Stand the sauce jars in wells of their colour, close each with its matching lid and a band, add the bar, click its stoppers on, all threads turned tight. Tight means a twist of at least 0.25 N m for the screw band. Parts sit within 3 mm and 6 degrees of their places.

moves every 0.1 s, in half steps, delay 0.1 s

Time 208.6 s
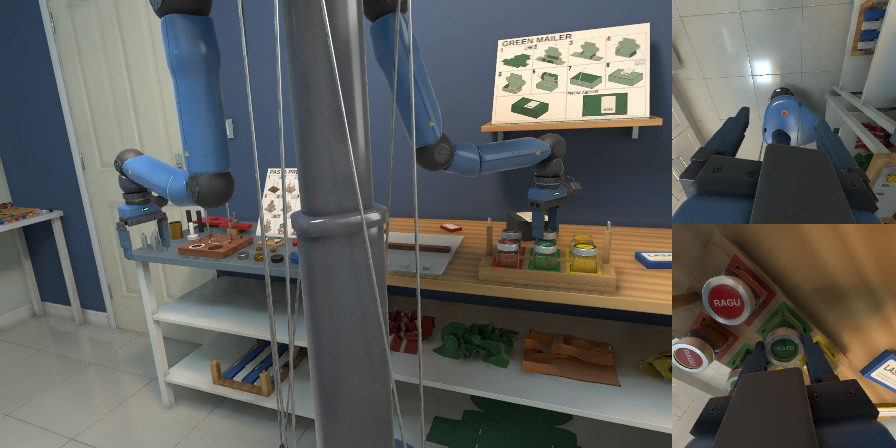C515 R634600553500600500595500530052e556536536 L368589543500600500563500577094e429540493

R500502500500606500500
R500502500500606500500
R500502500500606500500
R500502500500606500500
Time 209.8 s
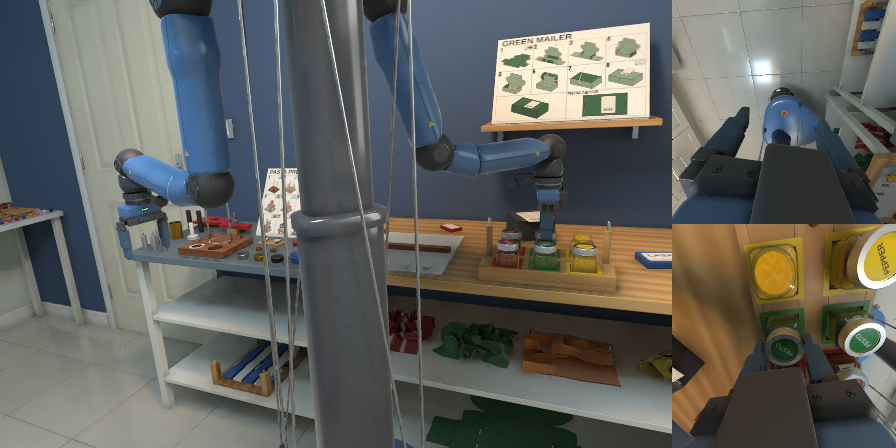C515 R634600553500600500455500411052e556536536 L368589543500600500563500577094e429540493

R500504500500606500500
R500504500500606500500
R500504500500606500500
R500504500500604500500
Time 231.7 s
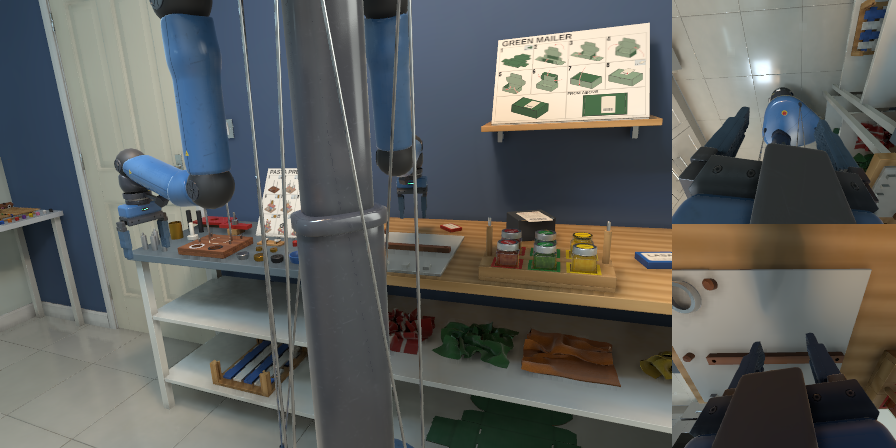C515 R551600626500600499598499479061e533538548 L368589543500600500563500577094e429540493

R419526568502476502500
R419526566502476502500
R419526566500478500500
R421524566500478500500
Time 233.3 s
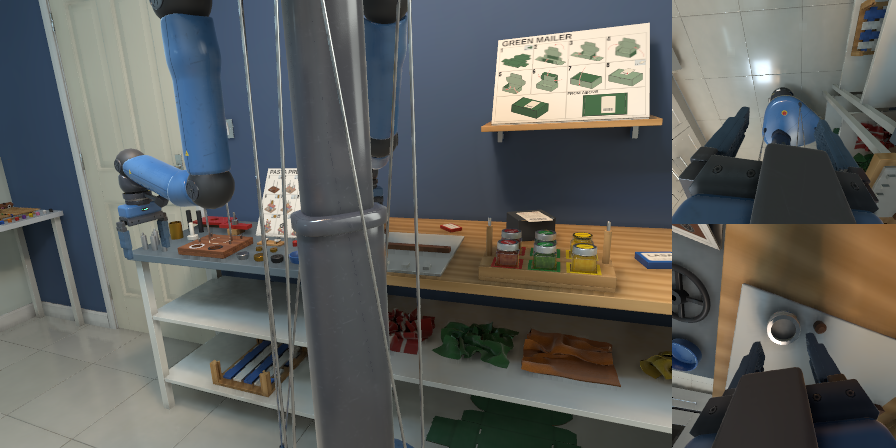C515 R521611650500600499600500509061e527529574 L368589543500600500563500577094e429540493

R501526512502500498500
R501530512
R499528510
R499520508
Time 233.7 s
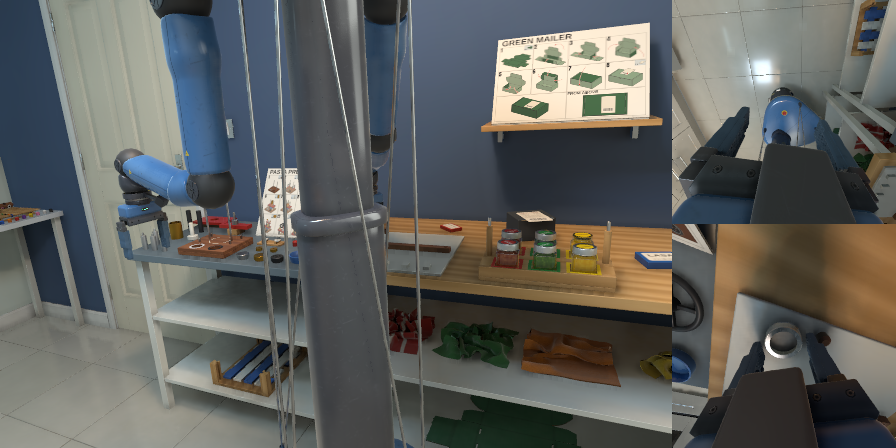C515 R522617652501600500600499509061e526526578 L368589543500600500563500577094e429540493

R500510504
hold
hold
R500498500500502500483
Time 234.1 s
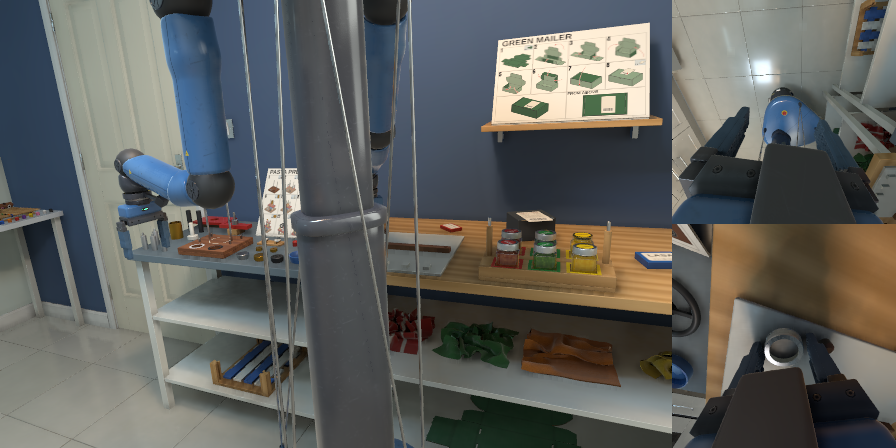C515 R522619653501600500600499509061e526524581 L368589543500600500563500577094e429540493

hold
hold
hold
hold
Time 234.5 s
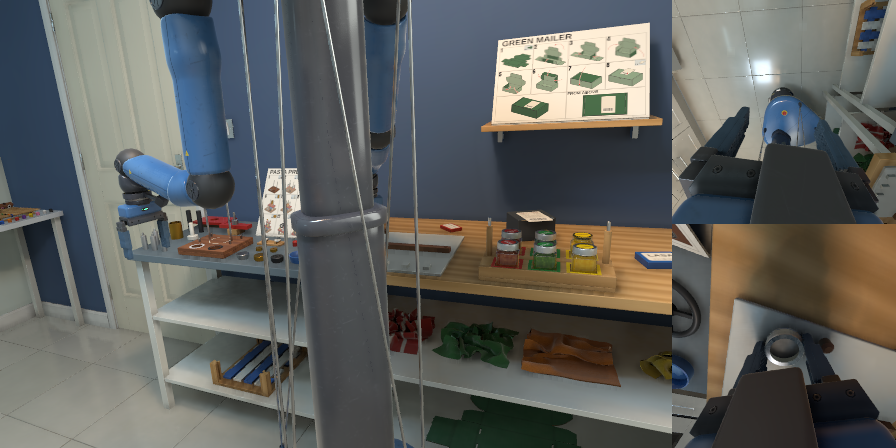C515 R522619653501600500600499508052e526524582 L368589543500600500563500577094e429540493

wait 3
R504482496500498500500
R513464490500496500500
R535460470500490500500
R557462451500482500500
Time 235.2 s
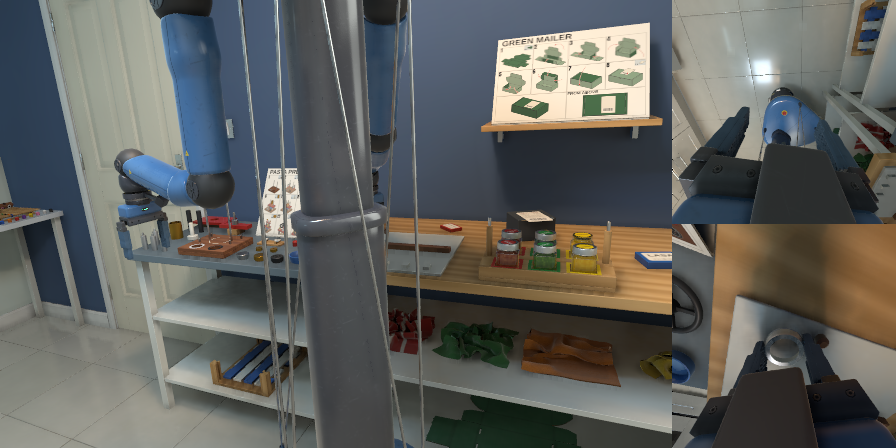C515 R524614651501600500599499510052e528529574 L368589544500600500563500577094e429540493

R573464439500478500500
R579464434500478500500
R581466434498478500500
R581466434498476500500
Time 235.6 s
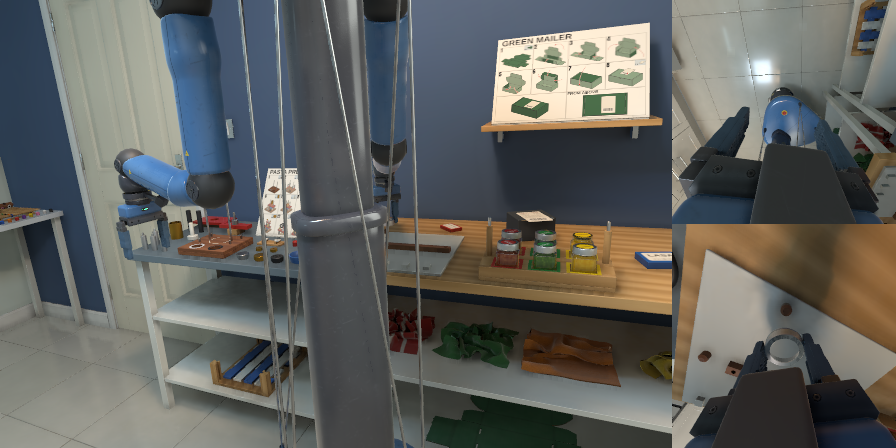C515 R540605638500600501597500526052e533536557 L368588543500600500563500577094e429540493

R581466434500476498500
R579466434500476498500
R581466432498476498500
R581466432498476498500
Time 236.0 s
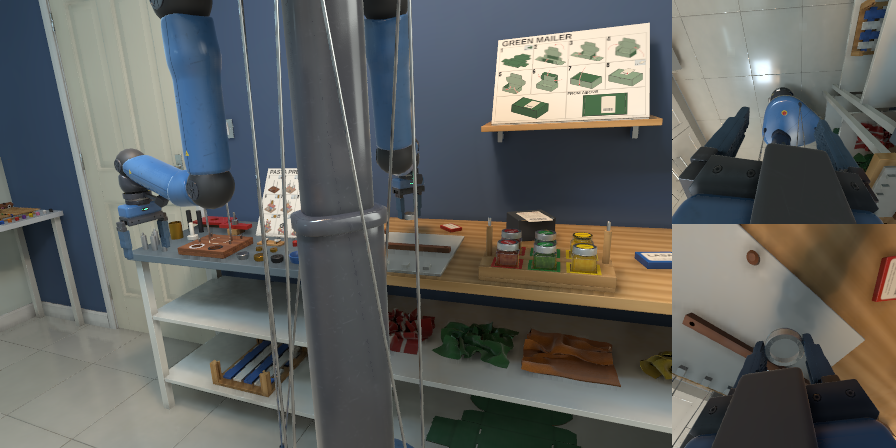C515 R555599625500600501591500541052e534538548 L368589543500600500563500577094e429540493

R581470434500476500500
R583474434500478500500
R585476432498478498500
R585480432498476498500
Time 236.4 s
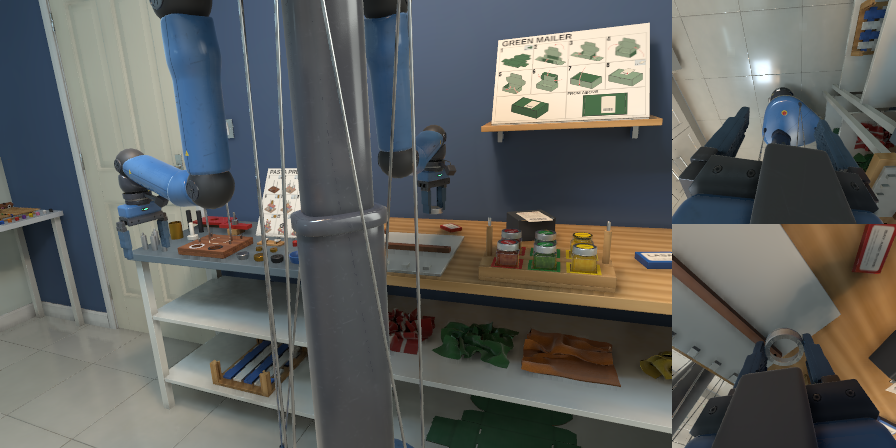C515 R575591609500600501581500559052e535539539 L368589543500600500563500577094e429540493

R585484432500476498500
R584486430500476498500
R583490432498476498500
R577496437498478500500
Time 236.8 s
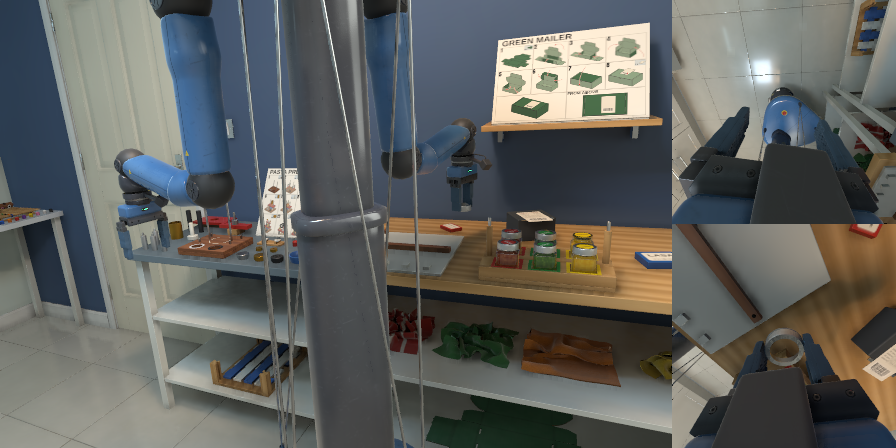C515 R591588595500600501571499571052e536539538 L368589543500600500563500577094e429540493

R563498450500484500500
R550500460500486498500
R555502455498484498500
R566502446498482500500
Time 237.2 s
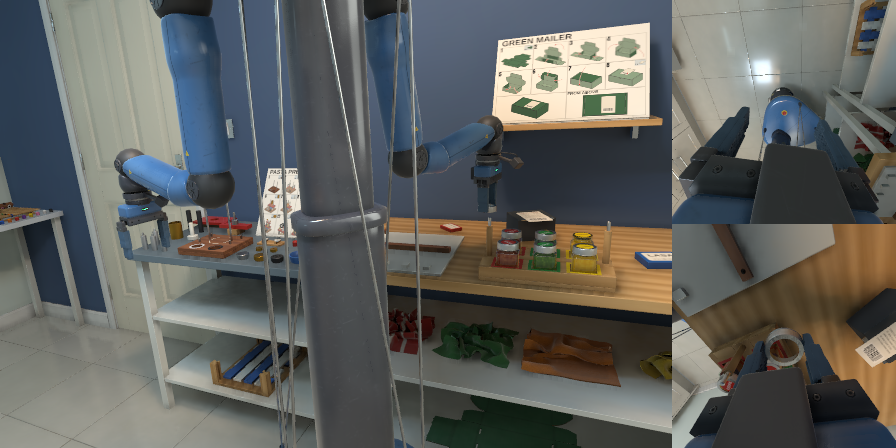C515 R607587583500600501559499581052e542538539 L368589543500600500563500577094e429540493

R575502439500480500500
R583506434500478498500
R585510432500478498500
R585510432500478498500
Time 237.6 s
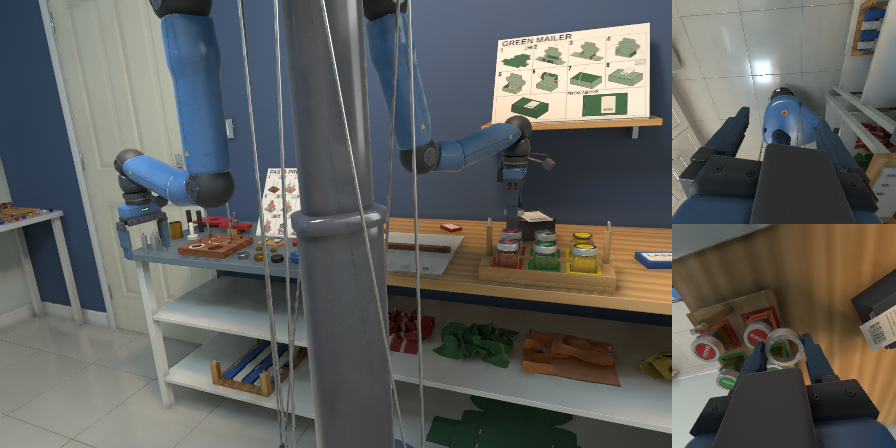C515 R624588569500600501545499589052e552536539 L368589543500600500563500577094e429540493

R583512432500476498500
R583514432500476500500
R581518434500478500500
R575518439498480498500
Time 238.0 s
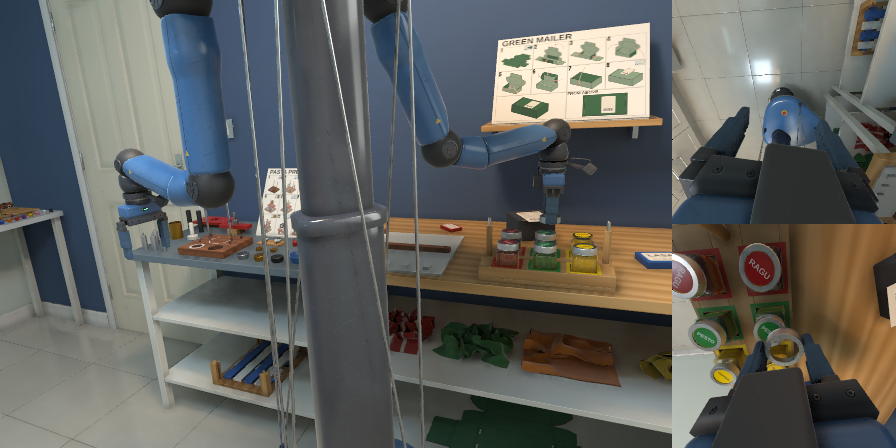C515 R643592553499600501528499596052e567531537 L368589543500600500563500577094e429540493

R555512455498484498500
R533506474500490498500
R516504486500494498500
R507502493
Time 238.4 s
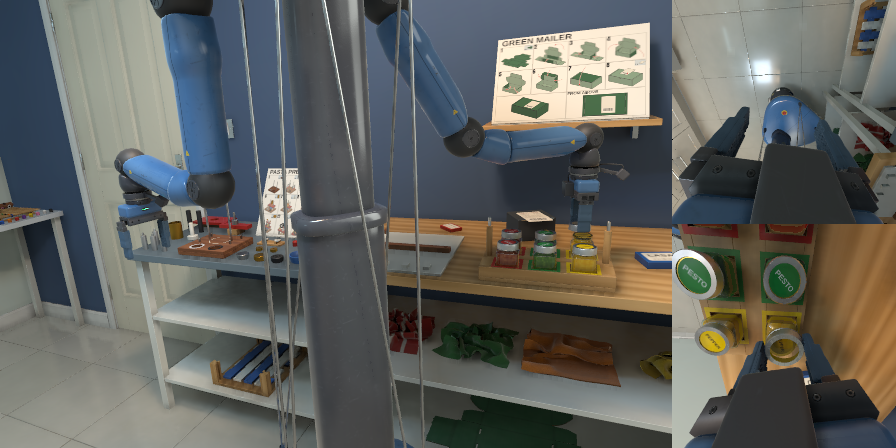C515 R653594545500600501518499598052e574528536 L368588543500600500563500577094e429540493

R504500498
R502500500
hold
hold
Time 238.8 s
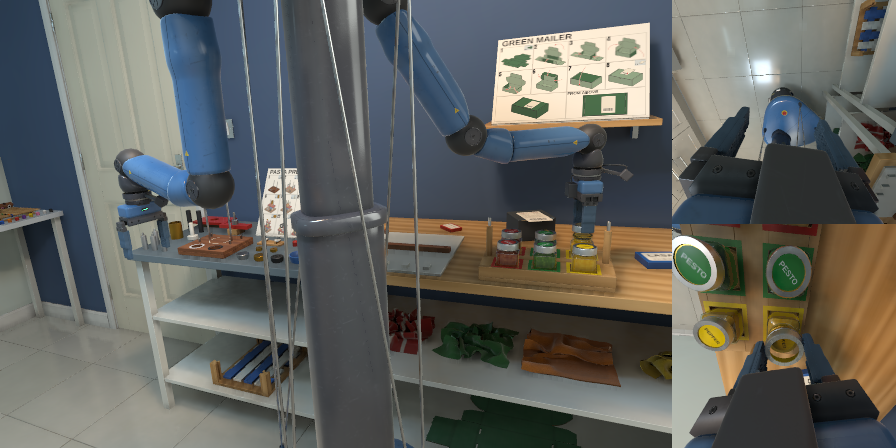C515 R654595544500600500517500599052e575527536 L368589543500600500563500577094e429540493

hold
hold
hold
R500502500
R498506498
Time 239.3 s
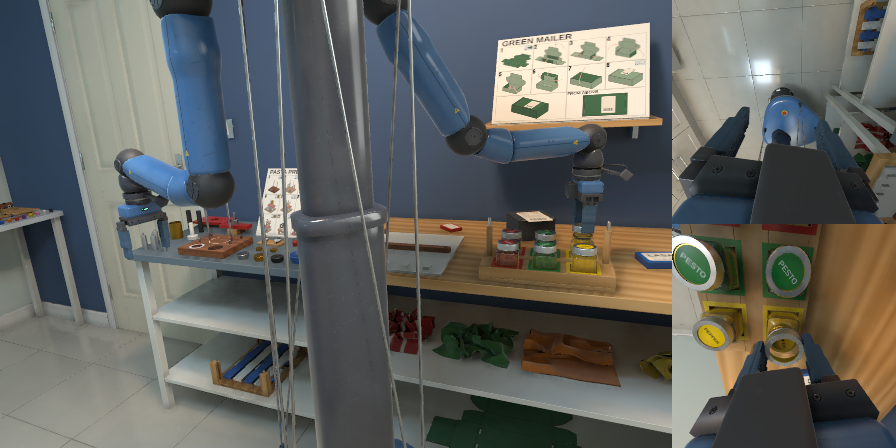C515 R654595544500600500517500598052e575527536 L368589543500600500563500577094e429540493

R498508498
R498508498
R498508498
R500510498
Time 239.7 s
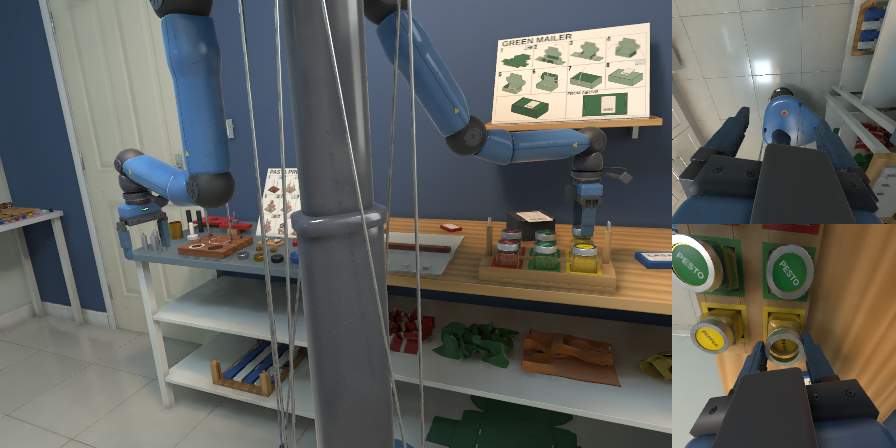C515 R654597544500600500517500598052e575527535 L368589543500600500563500577094e429540493

R500510500
R500508500
R500508500
R500508500
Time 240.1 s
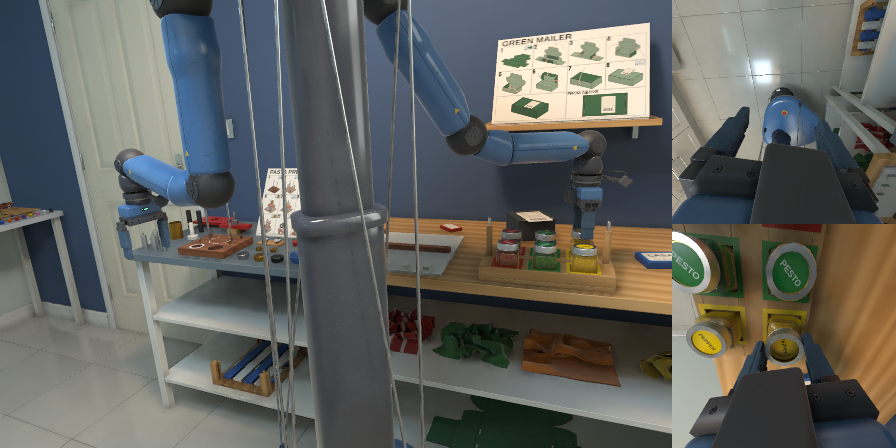C515 R654599544500600500517500598052e575527535 L368589543500600500563500577094e429540493

R500506500
hold
hold
R500502500500528500500
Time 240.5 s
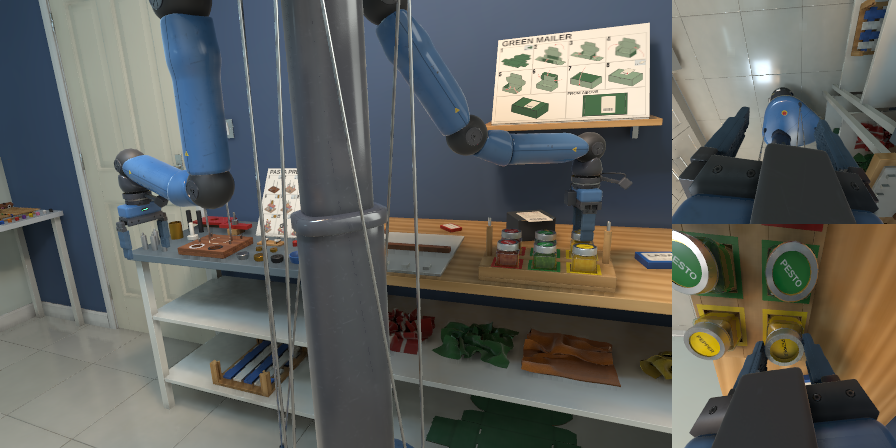C515 R654600544500600500517500598052e575527535 L368589543500600500563500577094e429540493

R500502500500558500500
R500502500500582500500
R500502500500598500500
R500502500500604500500
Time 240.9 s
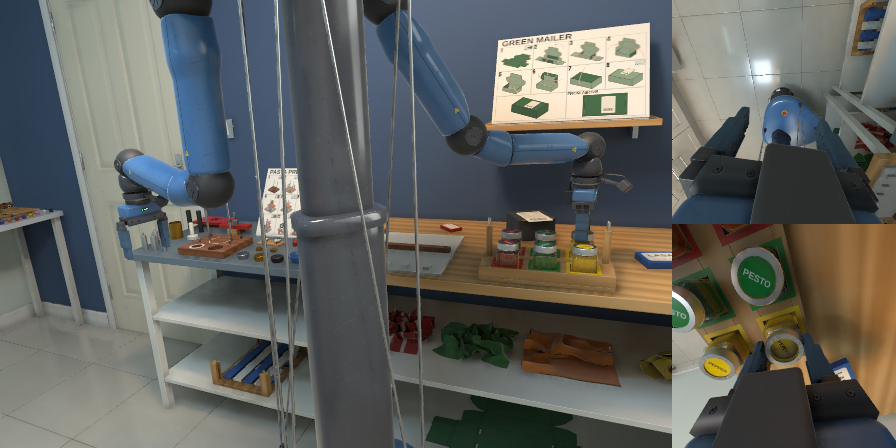C515 R654600544500600500569499572052e575527535 L368589543500600500563500577094e429540493

R500502500500606502500
R500502500500606502500
R500502500500606500500
R500502500500606500500
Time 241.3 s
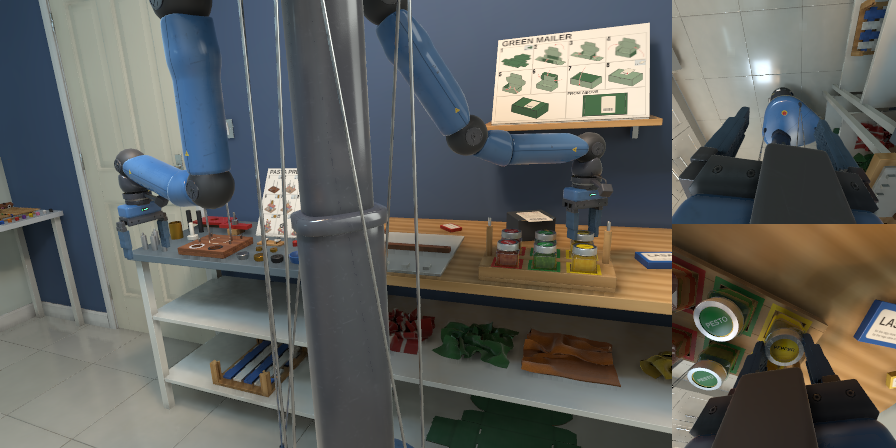C515 R654600544501600500600499499052e575527536 L368589543500600500563500577094e429540493

R500502500502606502500
R500502500502606502500
R500502500500606500500
R500502500500606502500
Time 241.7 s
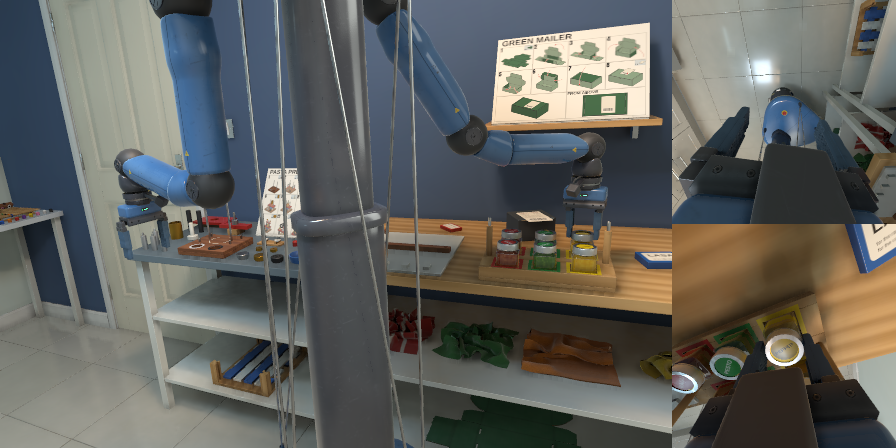C515 R654600544501600500568500427052e575527536 L368589543500600500563500577094e429540493

R500502500502606502500
R500502500502606500500
R500504500502606500500
R500504502502604502500
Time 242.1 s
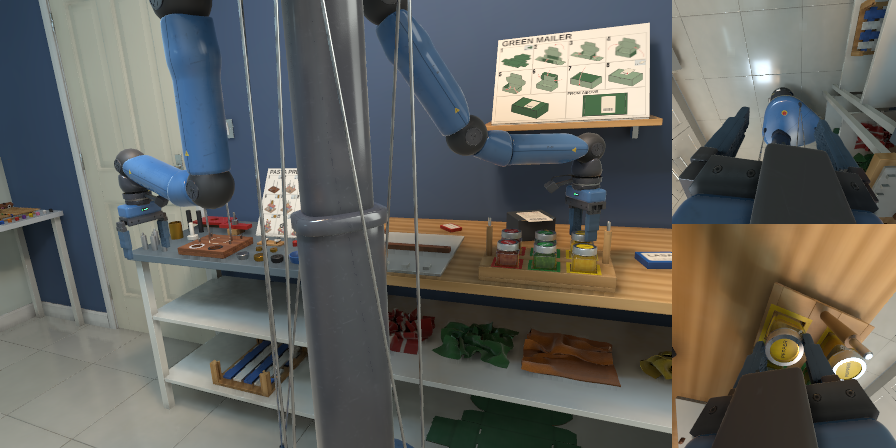C515 R654600543501600500503500400052e575527535 L368589543500600500563500577094e429540493

R500504502502604502500
R500504502502606500500
R500504502502606500500
R500504502502606500500
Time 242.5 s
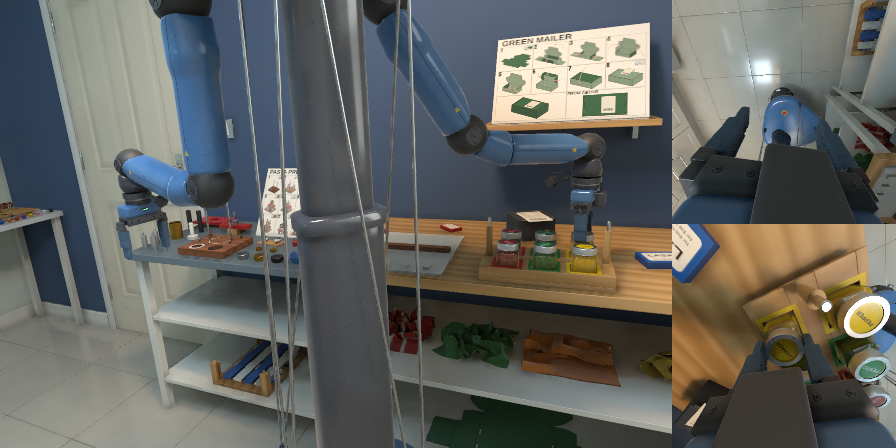C515 R654600543500600500430500429052e576527536 L368589543500600500563500577094e429540493

R500504502502606500500
R500504500502606500500
R500504500502606500500
R500504502500606500500
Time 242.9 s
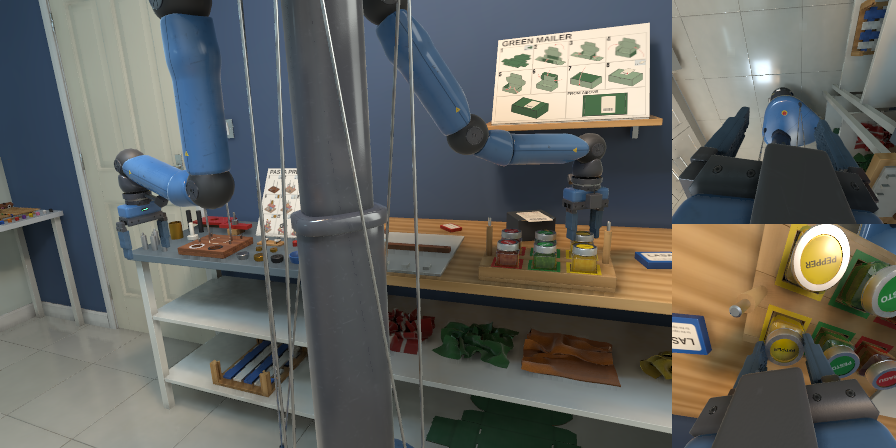C515 R654600543500600500400500502052e576527536 L368589543500600500563500577094e429540493

R500504502500606500500
R500504500500606500500
R500504500500604500500
R500504502500588500500
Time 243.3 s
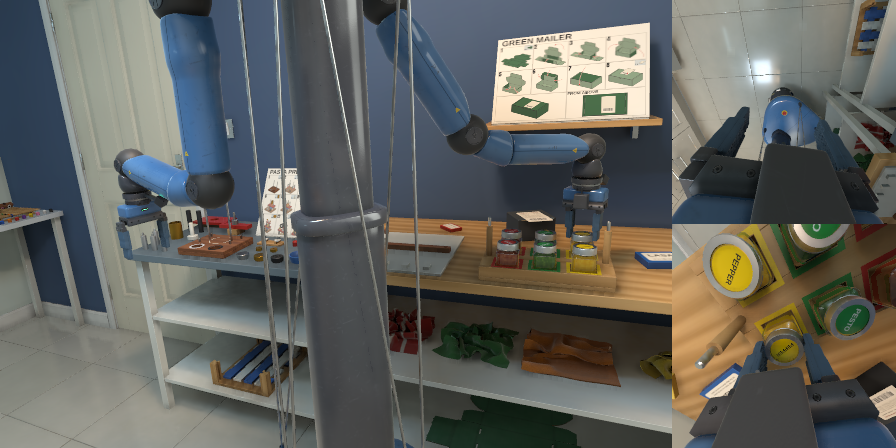C515 R654600544500600500433500574052e576527535 L368589543500600500563500577094e429540493

R500504502500568500510
R500504500500538500508
R500502500500512500500
hold
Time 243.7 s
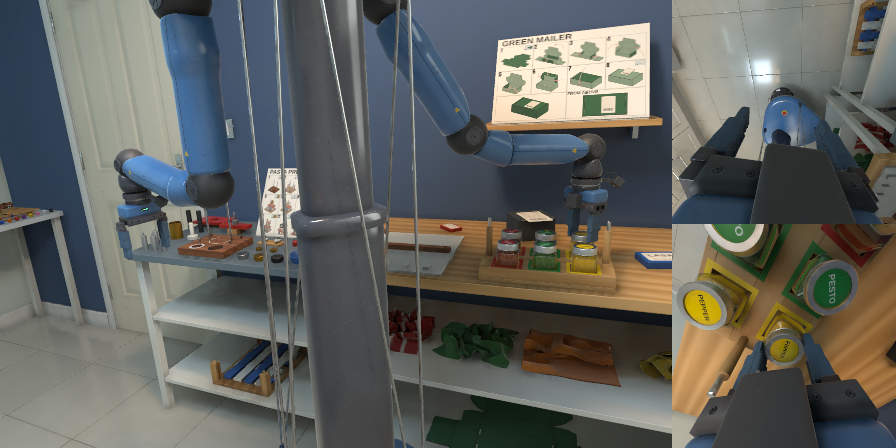C515 R654601544500600500469500595060e576527535 L368589543500600500563500577094e429540493

R502500502500494500500
R500500500500466500500
R500498500500436500500
R500498498500418500500
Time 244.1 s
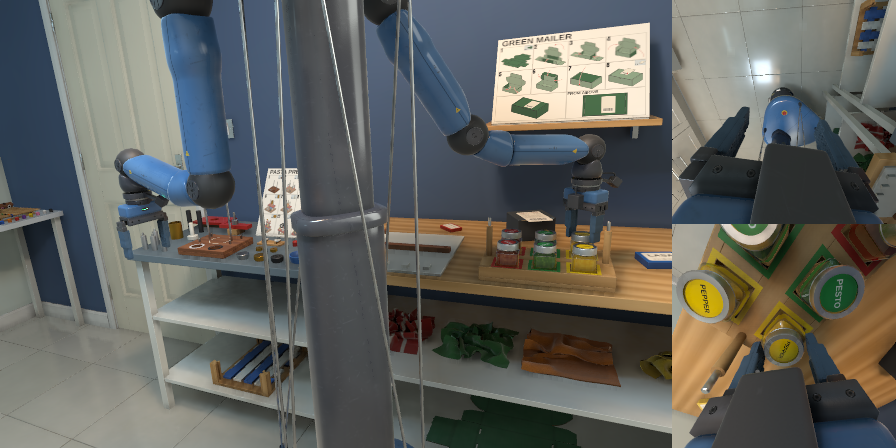C515 R654601544500600500446500584060e576527536 L368589543500600500563500577094e429540493

R500500500500412500500
R500500500500410500500
R500500500500408498500
R500500500500408498500
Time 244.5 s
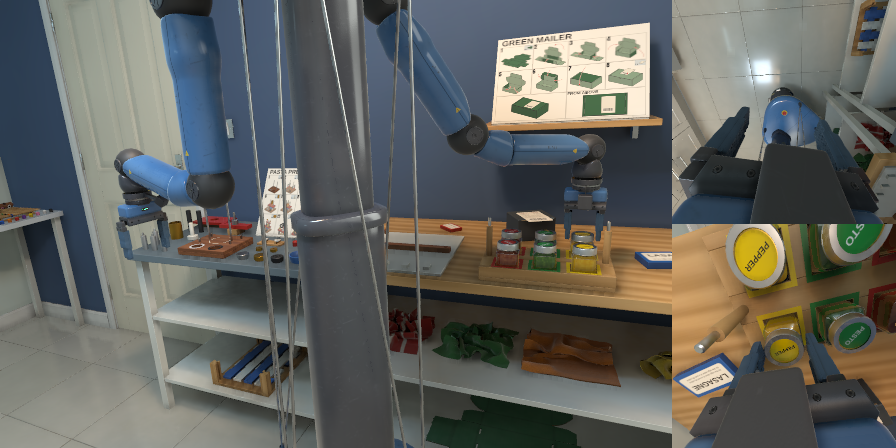C515 R654601544500600500405500530060e576527535 L368588543500600500563500577094e429540493

R500500500500408500500
R500498500500408500500
R500500500500410500500
R500500500500410500500
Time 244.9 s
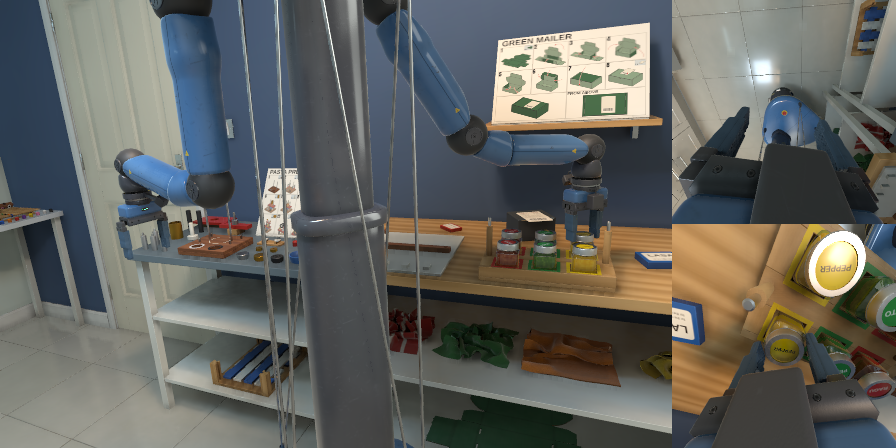C515 R654601544500600500408500461060e576527535 L368589543500600500563500577094e429540493

R502498500500408500500
R500500500500408500500
R500500500500410500500
R500500500500414500500
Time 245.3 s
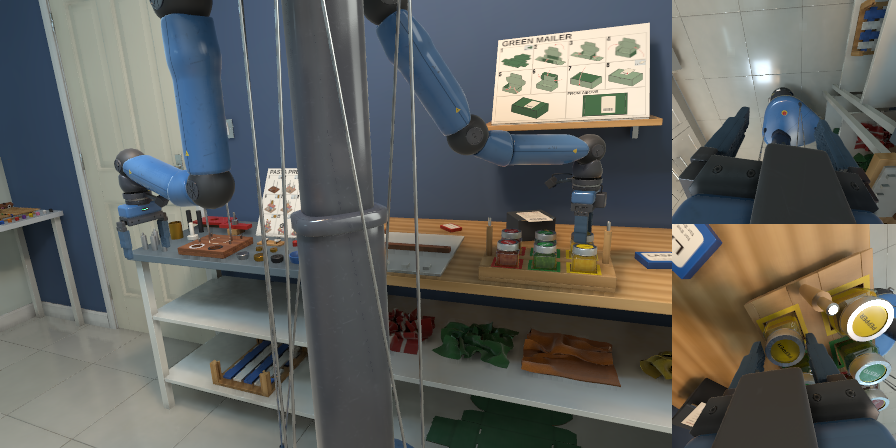C515 R654601544500600500455501411060e576527535 L368589543500600500563500577094e429540493

R500500500500426500500
R500500500500456500500
hold
R500500500500498500500
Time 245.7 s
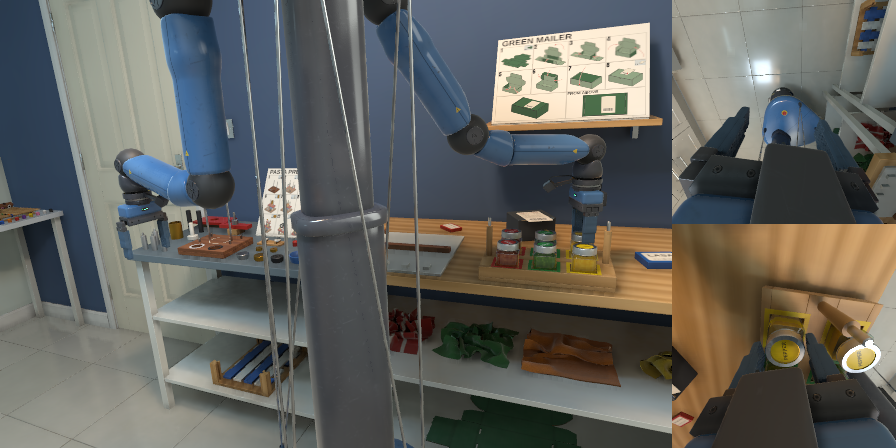C515 R654601544500600501489501401060e576527535 L368589543500600500563500577094e429540493

R498500498500500500483
hold
R500498500
hold
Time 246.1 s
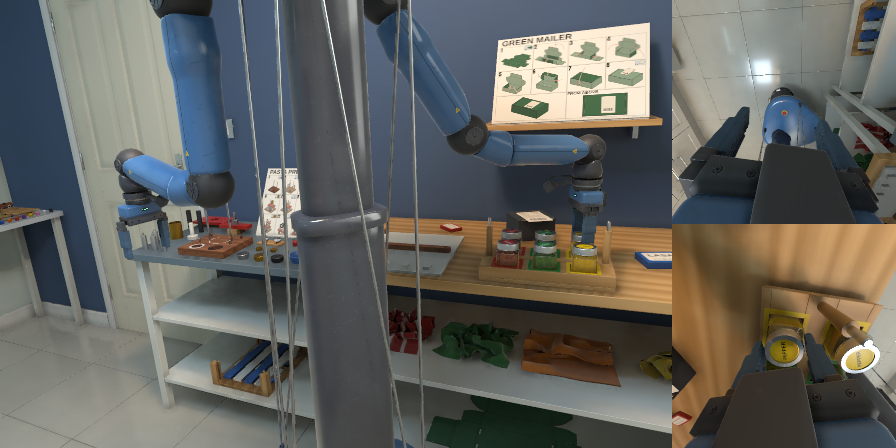C515 R654601544500600501489501401052e576527535 L368589543500600500563500577094e429540493

hold
hold
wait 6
R500498500500528500500
R500498500500558500500
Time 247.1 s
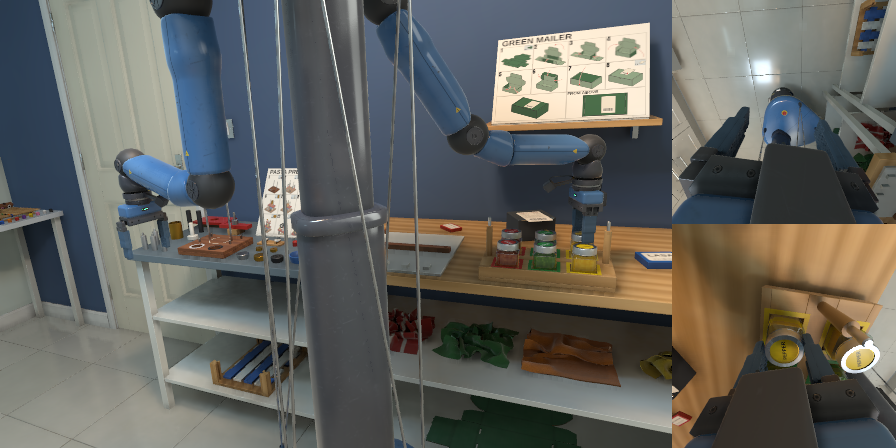C515 R654601544500600500486500401052e576527535 L368589543500600500563500577094e429540493

R500498500500576500500
R500498500500588500500
R500498500500594500500
R500498500500594500500
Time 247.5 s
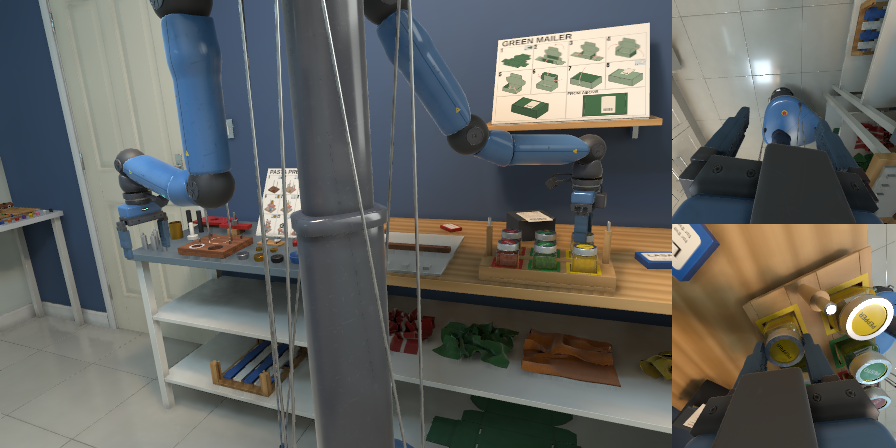C515 R654601544500600500432500427052e576527536 L368588543500600500563500577094e429540493

R500498500500594500500
R500498500502594500500
R500498500502594500500
R500498502500590500500
